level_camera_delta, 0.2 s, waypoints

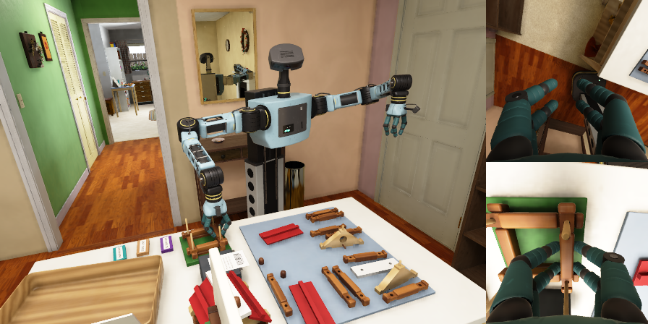R -130 615 905, 0 100 0, 93 0 36, 16, tips 19 -16 130, 19 16 131, -19 16 131, -19 -16 131. L 673 372 1263, 0 100 0, -80 0 -60, 27, tips 19 22 131, 19 -22 131, -19 -22 131, -19 22 131. Base. Camera 674, -2 36 93, 100 5 0

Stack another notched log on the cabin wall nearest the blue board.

R500501500500500500507t500496500i500505500m500505500r500496500 L500500500500500500499t500500500i500500500m500500500r500500500 B500500500
